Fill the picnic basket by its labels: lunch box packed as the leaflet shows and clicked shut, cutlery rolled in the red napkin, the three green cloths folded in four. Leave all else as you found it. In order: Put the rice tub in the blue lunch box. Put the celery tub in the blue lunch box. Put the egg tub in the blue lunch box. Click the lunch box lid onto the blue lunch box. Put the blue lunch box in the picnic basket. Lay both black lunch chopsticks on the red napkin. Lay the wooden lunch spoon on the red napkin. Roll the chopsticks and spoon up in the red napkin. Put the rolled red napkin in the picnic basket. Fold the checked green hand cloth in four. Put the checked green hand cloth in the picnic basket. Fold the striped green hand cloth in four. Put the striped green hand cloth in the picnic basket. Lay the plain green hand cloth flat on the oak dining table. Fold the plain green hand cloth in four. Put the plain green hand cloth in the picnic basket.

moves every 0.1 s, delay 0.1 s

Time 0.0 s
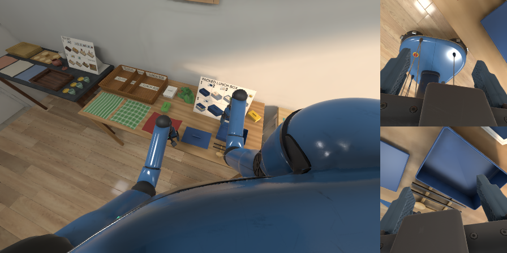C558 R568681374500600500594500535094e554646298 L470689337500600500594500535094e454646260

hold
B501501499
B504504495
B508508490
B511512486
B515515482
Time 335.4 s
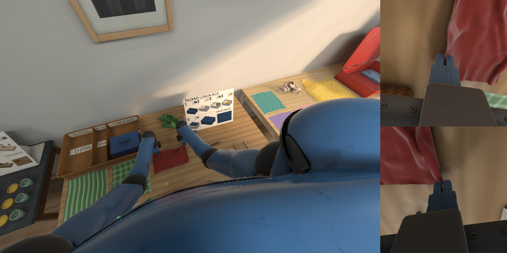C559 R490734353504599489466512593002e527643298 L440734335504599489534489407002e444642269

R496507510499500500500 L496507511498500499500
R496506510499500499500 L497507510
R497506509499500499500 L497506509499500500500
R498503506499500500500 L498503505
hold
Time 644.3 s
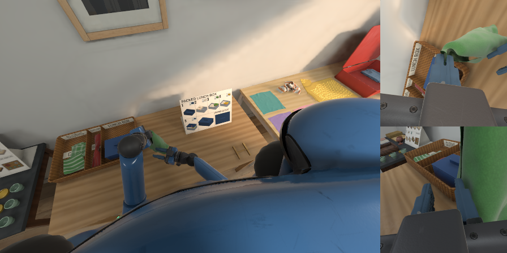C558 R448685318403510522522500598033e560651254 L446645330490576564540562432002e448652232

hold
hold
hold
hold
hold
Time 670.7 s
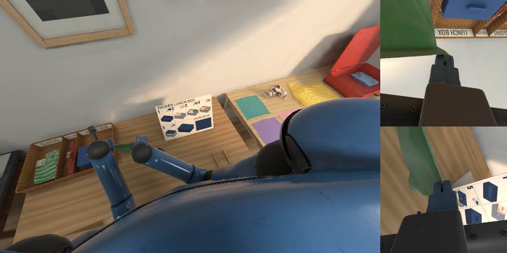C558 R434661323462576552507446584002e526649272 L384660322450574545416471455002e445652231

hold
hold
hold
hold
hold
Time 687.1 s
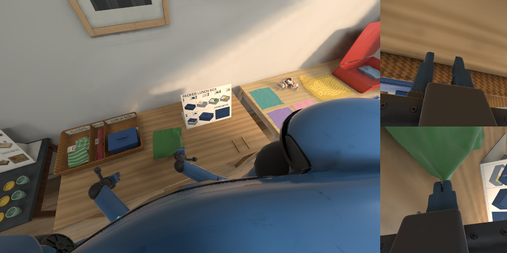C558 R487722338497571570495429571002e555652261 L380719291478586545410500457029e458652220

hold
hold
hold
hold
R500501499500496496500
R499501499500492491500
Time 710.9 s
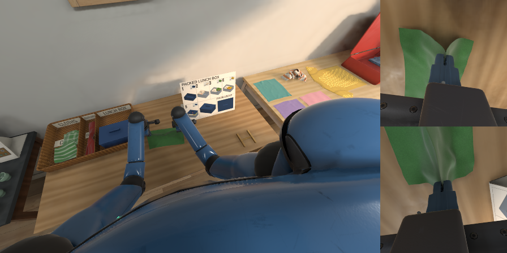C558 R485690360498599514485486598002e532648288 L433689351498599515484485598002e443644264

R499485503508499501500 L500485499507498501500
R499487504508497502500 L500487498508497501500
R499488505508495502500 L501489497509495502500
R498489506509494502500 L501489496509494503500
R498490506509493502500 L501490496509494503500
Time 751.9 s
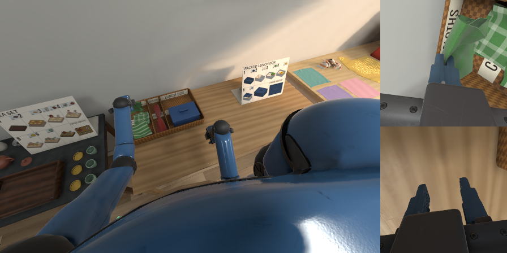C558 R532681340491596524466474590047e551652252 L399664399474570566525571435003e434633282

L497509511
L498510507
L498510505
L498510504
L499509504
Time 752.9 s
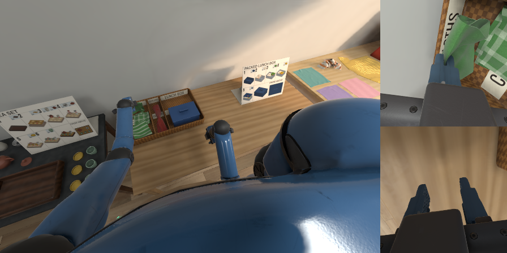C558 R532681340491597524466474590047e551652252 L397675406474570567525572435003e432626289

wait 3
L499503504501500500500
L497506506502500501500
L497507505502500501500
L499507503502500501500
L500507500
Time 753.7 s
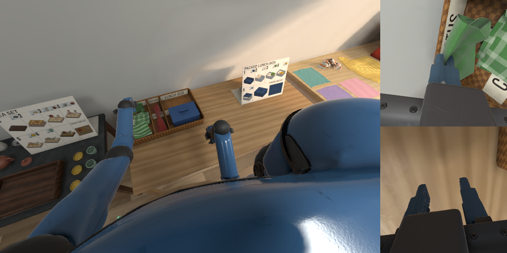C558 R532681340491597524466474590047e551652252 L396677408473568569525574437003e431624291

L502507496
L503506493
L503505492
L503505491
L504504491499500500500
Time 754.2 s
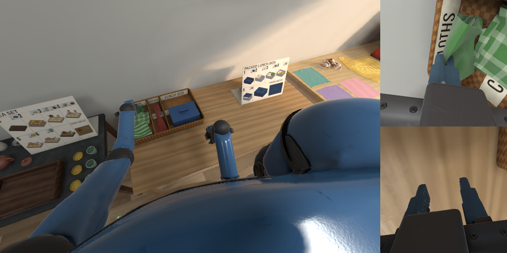C558 R532681340491597524466474590047e551652252 L397681405473567569524574437003e432628287

L504505490
L504505491
L504506490499500499500
L504505490
L503507490
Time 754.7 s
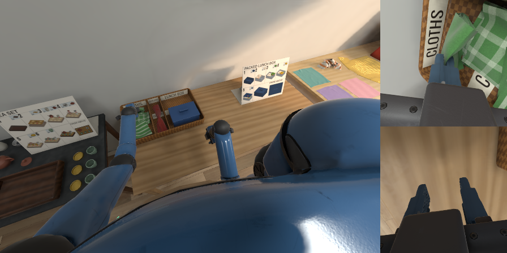C558 R532681340491597524466474590047e551652252 L399684400473568568525573436003e434631283

L504507490
L504507490499500500500
L503506491
L502504494
hold
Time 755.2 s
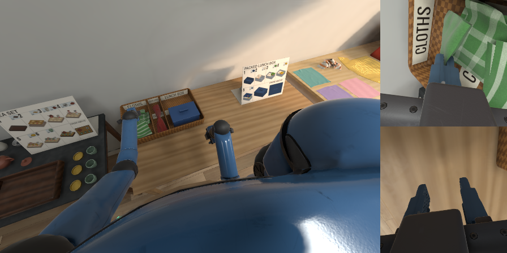C558 R532681340491597524466474590047e551652252 L401688394474569567525572435003e435636278

hold
hold
hold
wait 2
L502503496
L503507492
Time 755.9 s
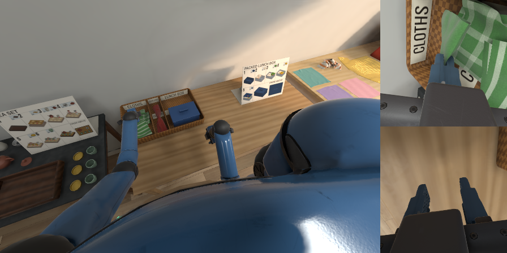C558 R532681340491597524466474590047e551652252 L402688394474569567525572435003e436636277

L503509491
L503509492
L504509492
L503509492501500500500
L503508492
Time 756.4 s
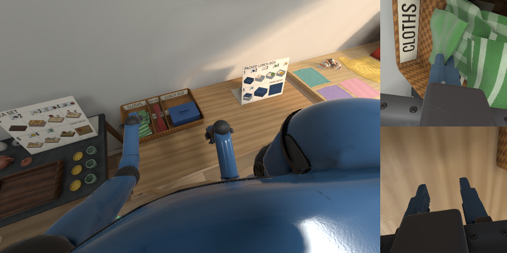C558 R532681340491597524466474590047e551652252 L404694389474569568525572436003e437639272

L502508493501500500500
L501504496
hold
L500500500
hold
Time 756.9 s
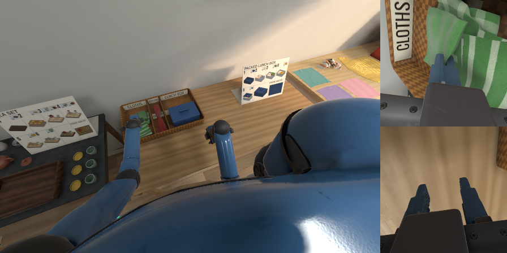C558 R532681340491597524466474590047e551652252 L404696387474568568525573436003e437641270

L500500500500500500510
L500499500500500500508
hold
hold
hold
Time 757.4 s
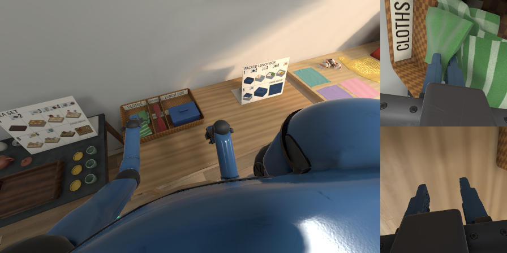C558 R532681340491597524466474590047e551652252 L404696387474568568525573436011e437641270

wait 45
L500500499500500500510
L501499498
L501498497
L502498495
L503497493
L504496491499500500500
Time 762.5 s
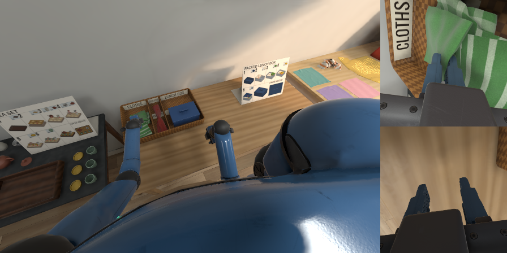C558 R532681340491597524466474590047e551652252 L405695385474568568525573436011e438642268

L504496490
L504496490499500500500
L504496490499500499500
L504495489499500499500
L503494488499500500500
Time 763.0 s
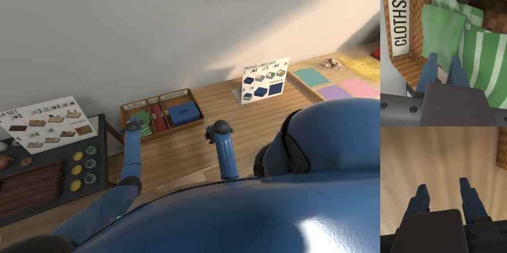C558 R532681340491597524466474590047e551652252 L407693380474570567525572435021e439644263

L503491487498500500500
L502487486497500499503
L502485485497500498500
L501484484497500499505
L501484484497500499500
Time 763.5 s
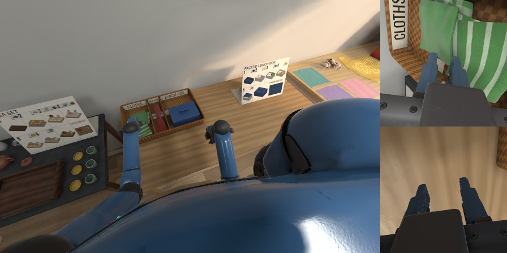C558 R532681340491597524466474590047e551652252 L408687373475573564527569432021e441647257

L501483485497500499506
L501484484497500499500
L501484484497500499500
L502483484497500499500
L502485485497500499500
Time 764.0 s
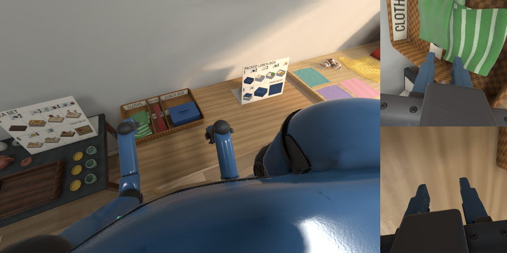C558 R532681340491597524466474590047e551652252 L409677363477577559528564428027e441649251

L501491491498500499500
hold
hold
hold
R500500500500500500506 L500500496499500500504
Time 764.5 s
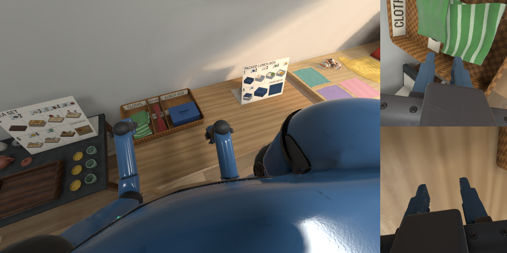C558 R532681340491597524466474590047e551652252 L410674359478579558529562427027e441649251

R500500500500500500512 L501499491499500500511
L503499484498500499500
R500499499500500500518 L504500476497500498522
L505500469495500498500
R500500500500500500506 L506500463494500498516
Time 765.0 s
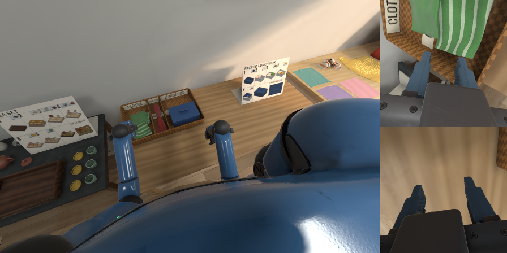C558 R532681340491597524466474590065e551652252 L411674353479581555529559425045e442650246

L506500459494500498500
R500500500500500500505 L507500456494500498513
L507499455494500497500
R500499500500500500506 L507499455493500497511
L506500458493500498500
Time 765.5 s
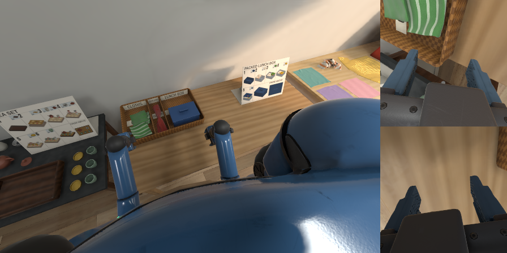C558 R532681340491597524466474590076e551652252 L414674330483587546532549419074e446652232

R500500500500500500506 L506500462494500498507
L506500467495500498500
R500500500500500500506 L504500473496500498500
L503500482497500499500
L502500489498500500500
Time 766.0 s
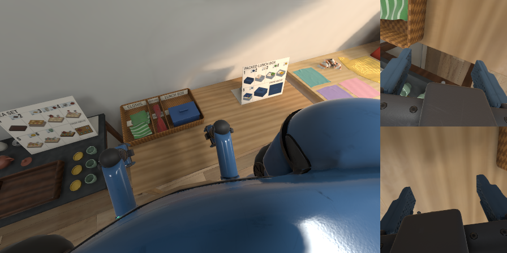C558 R532681340490597524466474590094e551652252 L418673309486592537533539414092e451652218

L501500495
hold
hold
hold
hold
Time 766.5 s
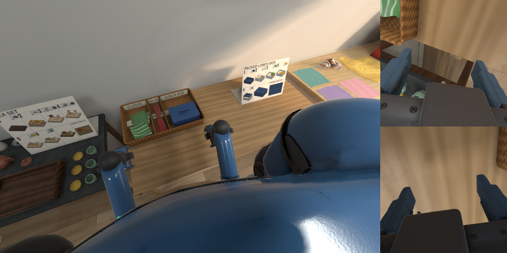C558 R532681340490597524466474590094e551652252 L418673307486592535533538414092e451652217

hold
hold
hold
hold
hold
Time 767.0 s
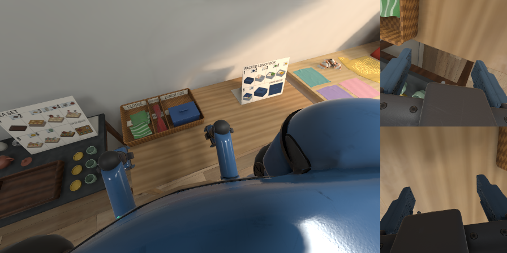C558 R532681340490597524466474590094e551652252 L418673307486592535533538414092e451652217

done
